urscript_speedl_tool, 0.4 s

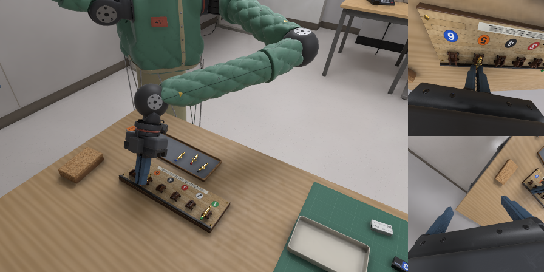R -491 304 511, 0 100 0, 95 0 32, 110. L -151 564 504, -14 84 -52, 82 -20 -53, 4. Camera 602, 2 63 77, 100 -3 0

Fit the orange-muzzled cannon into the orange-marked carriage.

speedl(in_tool([0.000, 0.000, 0.000, 0.00, 0.00, 0.00]), a=5) # right
rq_move(0) # right
speedl(in_tool([0.000, 0.001, 0.000, 0.00, 0.00, 0.00]), a=5) # left
rq_move(218) # left
